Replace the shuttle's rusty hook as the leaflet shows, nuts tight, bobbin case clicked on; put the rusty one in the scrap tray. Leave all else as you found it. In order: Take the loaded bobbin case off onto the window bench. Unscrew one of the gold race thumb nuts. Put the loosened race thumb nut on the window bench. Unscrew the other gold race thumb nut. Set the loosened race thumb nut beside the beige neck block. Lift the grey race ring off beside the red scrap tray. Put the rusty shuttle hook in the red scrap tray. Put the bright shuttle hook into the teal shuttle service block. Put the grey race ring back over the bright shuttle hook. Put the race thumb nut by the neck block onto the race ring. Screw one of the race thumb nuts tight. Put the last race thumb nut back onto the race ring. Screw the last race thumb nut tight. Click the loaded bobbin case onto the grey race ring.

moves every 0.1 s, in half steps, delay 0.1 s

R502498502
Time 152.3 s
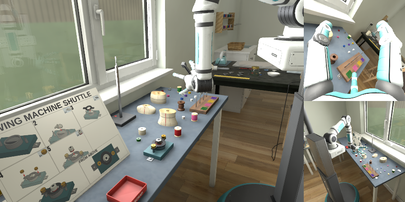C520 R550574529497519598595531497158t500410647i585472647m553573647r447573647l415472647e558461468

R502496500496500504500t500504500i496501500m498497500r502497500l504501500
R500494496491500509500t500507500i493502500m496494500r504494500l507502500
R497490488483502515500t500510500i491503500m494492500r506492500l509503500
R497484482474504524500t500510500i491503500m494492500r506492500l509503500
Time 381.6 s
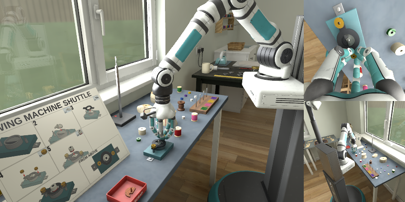C520 R509613453500600500533500594011t500486646i512496646m510507646r500514646l485495647e579480479

R506498502500604500500
R506498500500574500500
R504498500500530500500m486495493l515502492
hold
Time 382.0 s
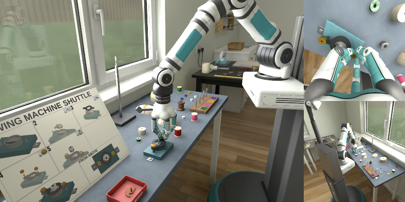C520 R509613453500600499582501557011t500485647i512495646m510507646r500514646l484497647e579480479

hold
Rt500506497i495503497m492495495r502491495l511500495
Rt500501499i499501499m498499499r500498499l503500499
R504498500502496500500t500499500i501500500m501500500r499500500l499500500
R504498500502488500500r499500500
R504498500500452500500t500499500i501500500m500501500r499500500l499500500
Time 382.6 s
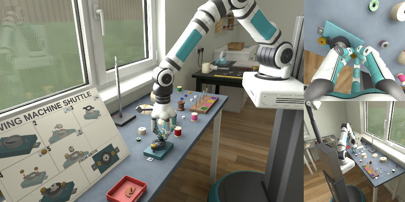C520 R509613453500600500582500558014t500484647i513494647m512508647r499515646l483496647e579480479

R504498500500414500500t500499500l499500500
R504498500500398500500t500496499i503500499m501503499r498502499l496499499
R502498500500396500500t500494499i505499499m502506499r494504499l496498499
R502498502500396500500t500496500i505499499m501507500r492502500l498498500
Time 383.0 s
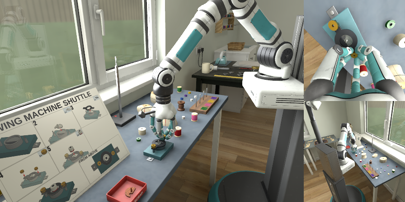C520 R510613453500600500532500595018t500481646i516494647m512510647r498516646l481496647e579480479

R502498502500396500500t500499500m500506500r492501501
R502498502500396500500i502500501r495499501
R500498502500396500500t500501500m499501500r497499500
R500498500500396500500
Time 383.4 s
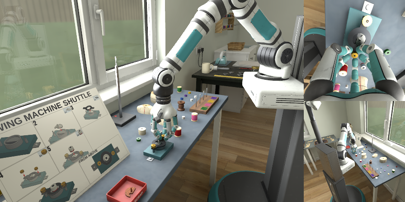C520 R510613453500600500455500589025t500479646i520493646m513517646r490517646l480494647e579480479

R502498500500396500500i499500500r499500500
R504498502500396500500
R502498502500396500500
R502498502500396500500
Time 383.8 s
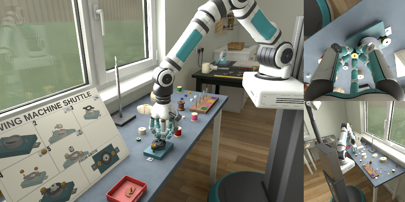C520 R510613453500600500405500530025t500479646i519494646m512517646r489517646l480494647e579480479

R502498502500396500500
R502498502500396500500
R502498500500396500500
R502498500500396500500
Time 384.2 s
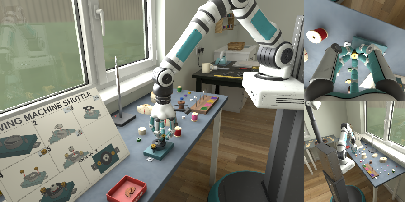C520 R510613453500600500412500453025t500479646i519494646m512517646r489517646l480494647e579480479

R502498502500396500500
R502498502500396500500
R502498502500396500500
R502498502500396500500
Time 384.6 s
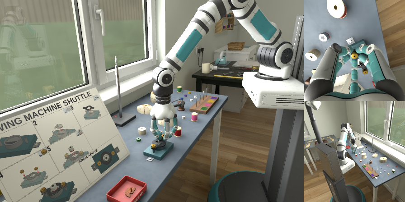C520 R510613453500600500472500404025t500479646i519494646m512517646r489517646l480494647e579480479

R502498502500396502500
R502498500500396502500
R502498500500396500500
R502498502500396500500
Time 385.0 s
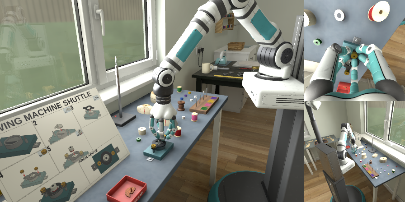C520 R510613453500600500549500413025t500479646i519494646m512517646r488517646l481493647e579480479

R502498502500396500500
R502498500500398500500
R502498500500428500500l499501500
R502498502500470500500
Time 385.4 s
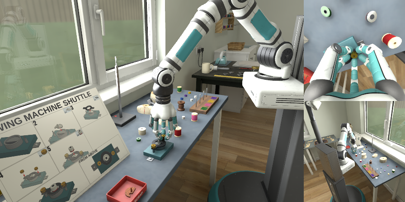C520 R510613453500600500595500470025t500479646i519494646m512517646r488517646l481494647e579480479

Rl498501500
hold
Rl500501500
Rt500503500i496501500m498497500r502497500l504501500
Rt500504500i496502500m498496500r502496500
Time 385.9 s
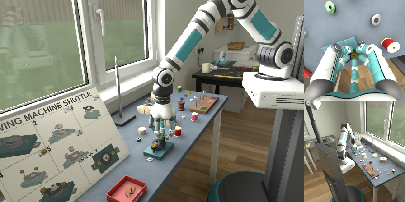C520 R510613453500600500597500476024t500480646i519494647m512516646r489516646l481495647e579480479

Rt500504500i495502500m497496500r502496500l505501500
Rt500504500i495502500m497496500r503496500l505501500
R502498502500502500500t500504500i495501500m497496500r503496500l505501500
R502498502500504500500t500503500i499500500m497496500r500500499l500499500
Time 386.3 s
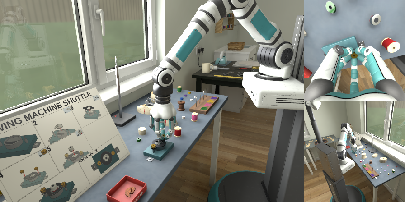C520 R510613453500600500597500476016t500484647i514495647m509512647r491513647l485496647e579480479

R502500502500534500500t500503498i495502497m497496497r503496497l505501497
R502500502500576500500t500506496i489504493m494492493r506491493l511503493
R502500502500598500500t500510494i484506490m491488490r510486491l517504490
R502498502500604500500
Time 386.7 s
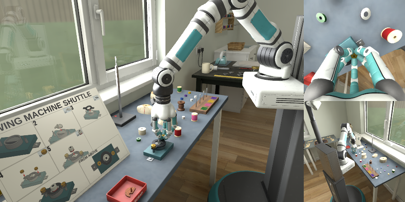C520 R510613453500600500581500441013t500486646i513495646m508511646r491513646l486496646e579480479

R502496502500604500500i486506491r508487492
R502496502500604500500l515504491
R502498502500604500500r507486491
R502498502500604500500
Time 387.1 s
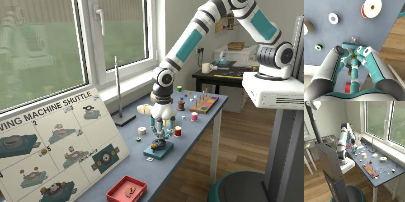C520 R510613453500600500505500400012t500486646i512496646m508511646r493513646l486496646e579480479

R502496502500604500500
R502496502500604500500
R502496502500604500500
R502496504500604500500r506486492l515503491
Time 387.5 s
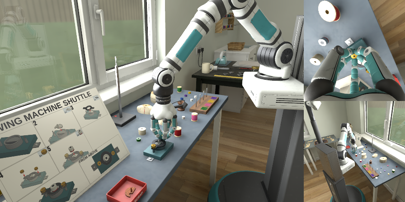C520 R510613453500600500440500420012t500486646i512496646m508511646r492512646l486496646e579480479

R502498504500604500500
R502496504500604500500
R502496504500604500500
R502498504500604500500
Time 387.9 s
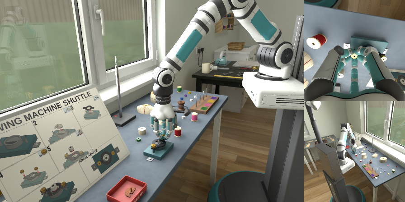C520 R510613452500600500401500487012t500486646i513495646m508511646r492512646l486496646e579480479

R502496504500604500500i486508491r506485491l515503492
R502498504500604500500i487512491
R502498502500606500500i489516490m489490491l514501492
R502496502500606500500i490519491r506487492
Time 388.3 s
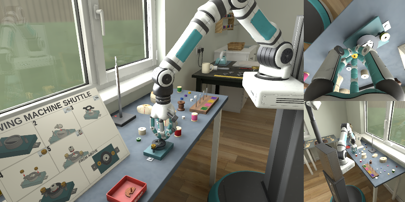C520 R510613453500600500421500561012t500487646i510488646m511510646r491511646l487498646e579480479

R502496502500604500500i491518491l514498492
R500496502500604500500
R502496504500604500500
R502496504500604500500m487489491r508488492l515498492
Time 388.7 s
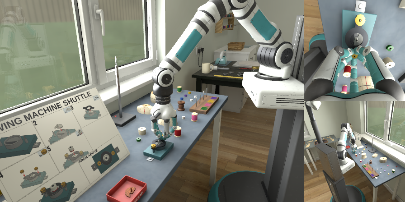C520 R510613453500600500488500599012t500487646i511493646m509511646r490510646l487497646e579480479

R502496504500604500500
R502496504500606500500
R502496504500606500500m487491491r508489492l515497492
R502496504500584500500
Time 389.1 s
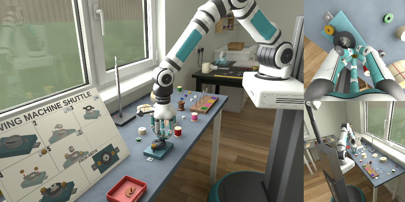C520 R510613453500600500563500578012t500486646i512493646m510510646r491510646l487497646e579480479

R502496504500544500500
hold
hold
Rt500507496i490510493m490492493r507491494l512500494
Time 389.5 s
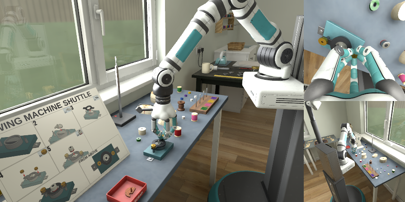C520 R510613453500600500583500556013t500486646i512492646m510510646r490511646l486497646e579480479

Rt500503499i496505498m496497498r503496498l505499498
Rt500499500i501500500m500501500r499500500l500499500
Rm500501500l500499500
R502498502r500501499l500499499
Rt500500499i501501499m500501499r500501499l500500499
Rt500498499i502500499m502502499r499502499l498499499
R502496502t500493500i508499500m504506500r496506500l494497500
R502494502t500492500i509500500m504507501r497506501l493496500
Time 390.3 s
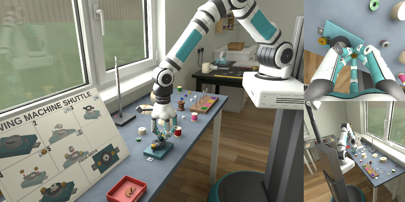C520 R510613453500600500583500556017t500483646i515492646m511512645r489513645l483496646e579480479

R502488502t500495501i507500501l495497501
R502480502i503501501m501503501r499503501
R502472504500494500500
R501466508500482500500
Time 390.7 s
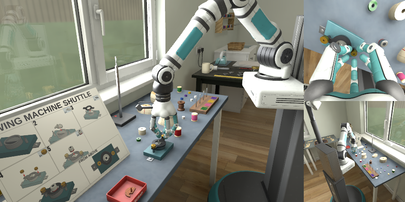C520 R510609453500600500581500558030t500477647i522492647m514518647r486518647l478493647e581478480

R499468516500464500500
R498478528500440500500
R497486538500420500500
R495494542500410500500
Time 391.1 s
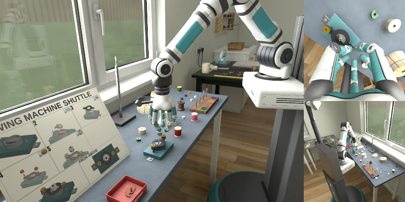C520 R509605457500600500557500582031t500477647i522493647m514519647r486519647l478493647e582476482

R495498542500406500500
R495498544500404502500
R495496544500404502500
R495496542500404500500
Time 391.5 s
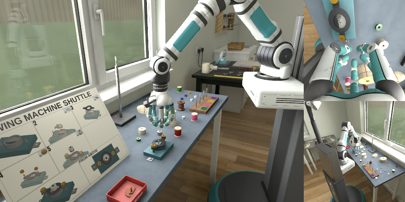C520 R507605467500600500489500599031t500477647i522493647m514519647r486519647l478493647e582475486

R497496542500406500500
R497498540500410500500
R497496536502420500500
R498498526502442500500
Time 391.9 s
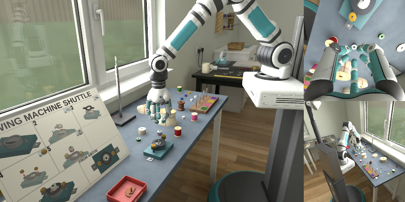C520 R506604476500600500423500564031t500477647i522493647m514519647r486519647l478493647e581474491

R499498516500466500500
R501498508500484500500
hold
hold
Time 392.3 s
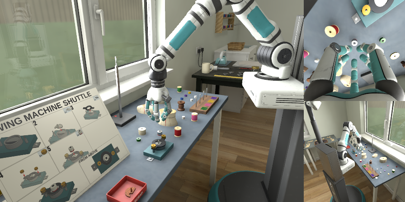C520 R505604479501600500414500551031t500477647i522493647m514519647r486519647l478493647e581474492

hold
hold
R504508500
R504520498
R504536496
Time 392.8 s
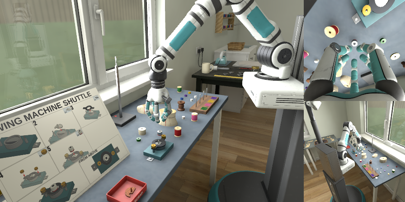C520 R506606478501600500414500551031t500477647i522493647m514519647r486519647l478493647e581475491

R506548496
R506550496
R506544498
R504532500
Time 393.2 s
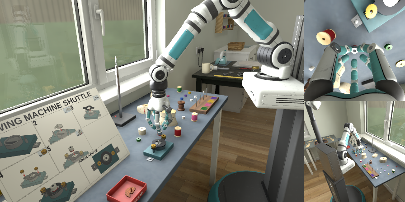C520 R506616477501600501414500551031t500477647i522493647m514519647r486519647l478493647e576479490

R502520500
R502510500
R502506502
hold
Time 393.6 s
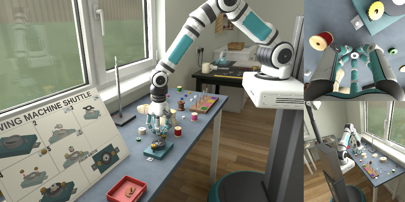C520 R507621477501600501414500551031t500477647i522493647m514519647r486519647l478493647e574482489

R502498502
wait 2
Rt500503500i496501500m497497500r502497500l504501500
Rt500505500i495502500m496496500r503496500l505502500
Rt500505500i495502500m496496500r503496500l505502500
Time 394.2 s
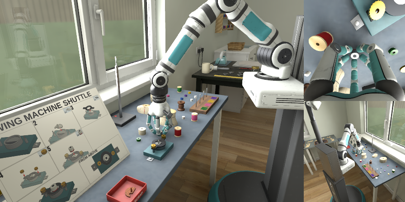C520 R507621477501600500414500551028t500478647i521493647m513518647r487518647l479493647e574482489

Rt500505500i494502500m497495500r504496500l506502500
Rt500505500i494502500m497495500r504496500l506502500
Rt500501500i498501499m499498499r501498499l502500499
Rt500504498i493502496m495494496r503494496l506502496
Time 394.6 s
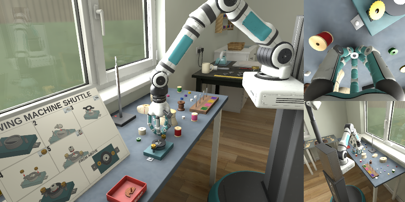C520 R507621477501600500414500551020t500483648i517494648m511515648r490515648l483495648e574482489

Rt500507495i489504492m492490492r506490493l511503493
Rt500509495i487504492m491489492r508489493l513504492
Rm492490493
Ri489504494m493491494
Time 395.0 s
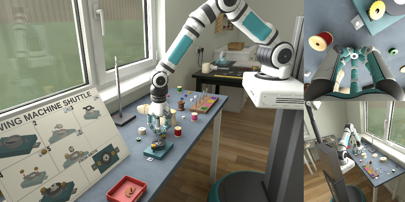C520 R507621477501600500414500551018t500483646i515495646m509513646r490514646l484495647e574482489

hold
Rr507490494
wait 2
R502494500
R502490500
R502482502
R502472502
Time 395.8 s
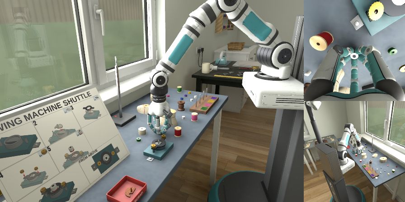C520 R507620477501600500414500551018t500483646i515495646m509513646r490514646l484495647e574482489

R502456502
R502444498
R501444484r506489493l512505493
R500454466
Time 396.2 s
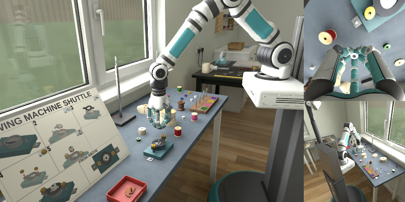C520 R506610476500600500414500551018t500483646i515495646m509513646r490514646l484495647e580476490

R498470440
R496484418
R495494404
R497498404
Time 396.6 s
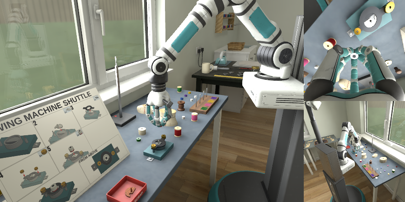C520 R505605461501600501414500551018t500483646i515495646m509513646r490514646l484495647e580477482

R498504420
R498506440
R500508466
R501506486
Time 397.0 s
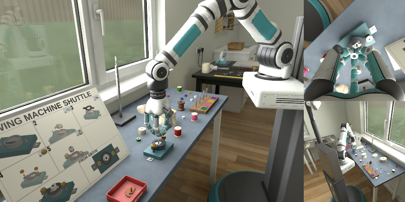C520 R505606446501600501414500551018t500483646i515495646m509513646r490514646l484495647e579481477

hold
hold
hold
hold
R502498502
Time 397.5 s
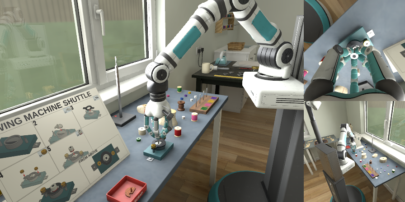C520 R504607444501600501414500551018t500483646i515495646m509513646r490514646l484495647e579482476

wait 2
R502500502
R502502500
R502504500
R502506500
R502506500
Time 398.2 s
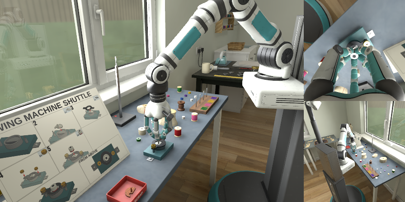C520 R504608444501600501414500551018t500483646i515495646m509513646r490514646l484495647e578482475

R502506500t500509495i490503495m494491494r506489494
hold
R502502502
hold
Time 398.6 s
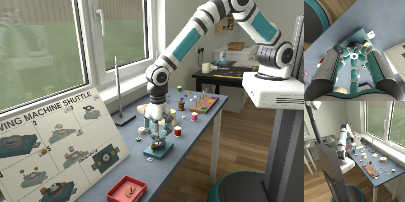C520 R504609443500600501414500551017t500483646i515495646m509513646r490514646l484495646e578483475

hold
R500502502
R498500504
R500500506
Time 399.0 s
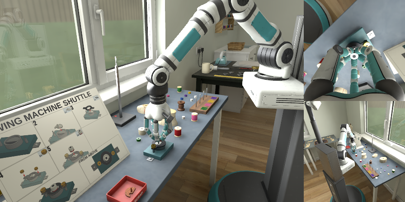C520 R504609443500600501414500551018t500483646i515494646m509513646r489514646l484495646e577483475

R504496506
R508496503
R508498501
R506498498
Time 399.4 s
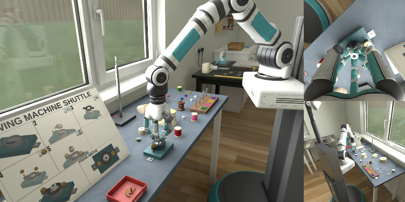C520 R504610444501600500414500551018t500483646i515494646m510513646r490514646l484495646e578483475

R506498496
R504498496
R500496496
R498496498
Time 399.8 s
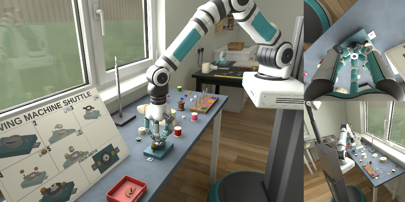C520 R505610443500600501414500551018t500484646i515495646m510514646r490514646l484495646e578483475

R498498500
R498498504
R498498506i490504494l513503493
R502498504
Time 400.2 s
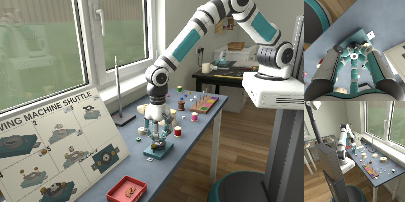C520 R504610443501600501414500551018t500484646i515495646m510513646r489514646l484495646e577483475

R506498502
hold
hold
Ri490504495l512505493
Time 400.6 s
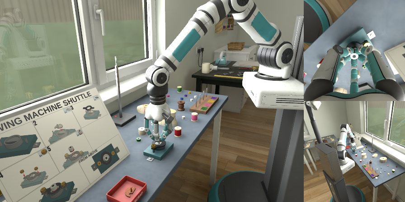C520 R504610443501600501414500551018t500484646i515495646m509513646r489514646l484494646e578483475

hold
R502498502t499510494i488505493m492489493r508487492l514506491
R502502502t499514492i483506489m489484489r511483488l519507488
R502506502t499514492i482507489r511482487l520507487
R502510502t499514492l520507487
R502512502t499514492
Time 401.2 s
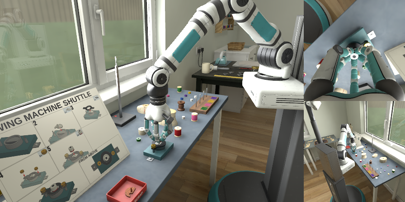C520 R504611444501600501414500551017t500484645i515495646m509513646r490514646l484495646e577484475

R502512500
R502510500
R504510502
R504514502
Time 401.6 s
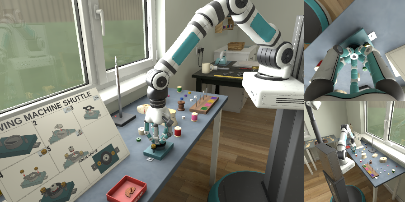C520 R504613443500600500414500551017t500484645i514495646m509513646r490513646l484495646e576485474

R504514502
R504516502
hold
Rt500513493i481506488m488483488r513483488l520506488
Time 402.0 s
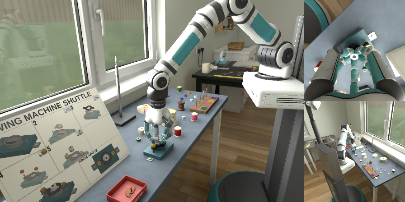C520 R504613443500600500414500551016t500484645i514495646m509513646r490514646l484495646e576485474

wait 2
R504514502
R504510502
R504506502
R504500502
R504496502
R504494502
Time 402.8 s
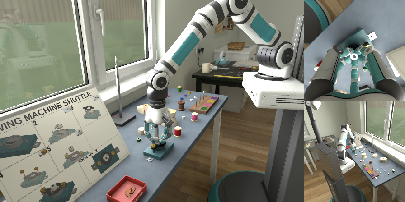C520 R504613443500600501414500551017t500484645i514495646m509513646r490514646l484495646e576485474

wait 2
Rt500507496i490503494m494491494r506491494l511503494
Rt500499500i499500500m500499500r500499500l501500500
Ri501500500m500501500r500501500l499500500
hold
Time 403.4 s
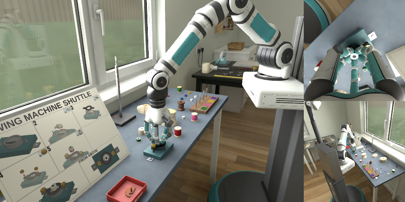C520 R504613443500600501414500551018t500483646i515495646m510514647r490515646l484495647e576485474

Rt500500499i500500499m500500499r500500499l499500499
Rt500499499i500499499m500500499r499500499
Rt500495500i504498499m503503499r497503499l495498499
Rt500490501i510496500m506508499r494507500l492497500
R502494502t500488501i513496500m508511499r493510500l489496500
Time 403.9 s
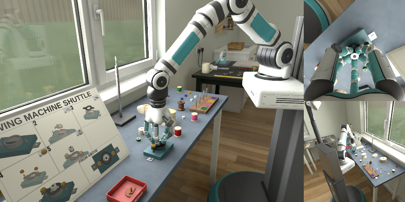C520 R504613443501600501414500551026t500480645i519494646m512517646r488517646l480494646e576485474

R502488502t500488501i513496501m508510501r493510501l488496501
R502480502t500488501i512497501m507509501r493510501l488496501
R502468502498500502500t500488501i511497501m507509501r493509501l488496501
R504456502496500506500t500491500i509497500m506508500r494507500l491497500
